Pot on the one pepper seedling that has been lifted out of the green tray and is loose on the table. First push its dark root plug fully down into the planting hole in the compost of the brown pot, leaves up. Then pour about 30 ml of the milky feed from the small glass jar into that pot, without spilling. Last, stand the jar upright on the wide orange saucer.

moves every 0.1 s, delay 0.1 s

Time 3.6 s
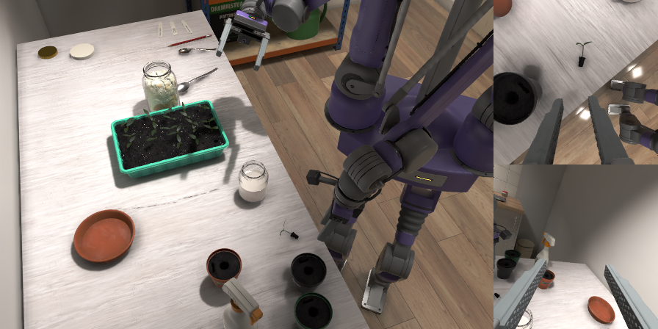C550 R495655458480507402406469517080e572595470 L542722388485599503532502595034e625602421

L476499514494510486500
L477506513494510486500
L479511512494509486500
L482517510494509487500
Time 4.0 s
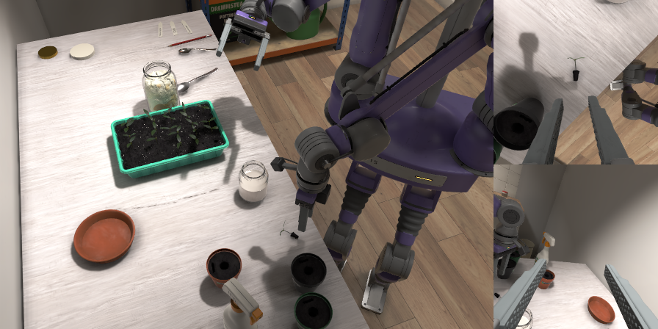C550 R495655458480507402406469517080e572595470 L531725395508599493547502588034e611609421

L487521508495509487500
L494520504496508489500
L499515501497506492500
L501508499498503496500
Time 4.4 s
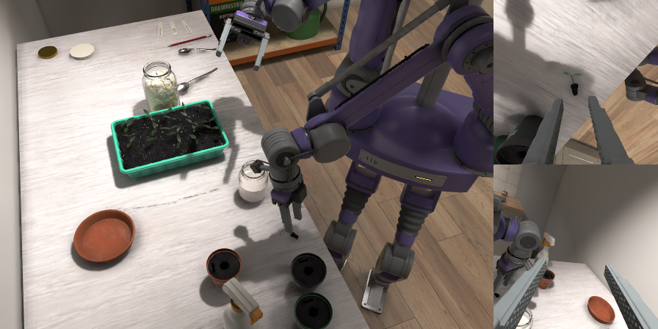C550 R494655458480507402406469517080e572595470 L529732396521597486556500583034e599618422

hold
hold
hold
L500508500500501500490
L500516500500502500500
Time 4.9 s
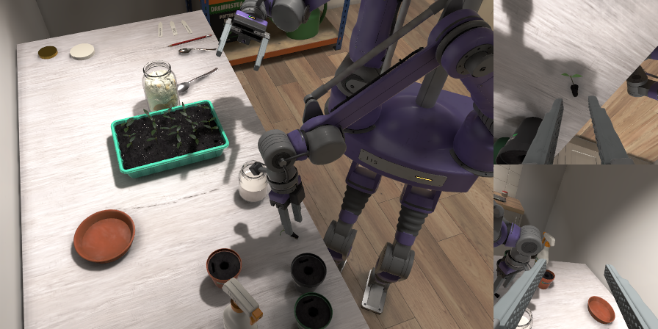C550 R495655458480507402406469517080e572594470 L529733396521597485557500582034e598619422

L500518500500502500500
L500517500
L500513500
L500510500
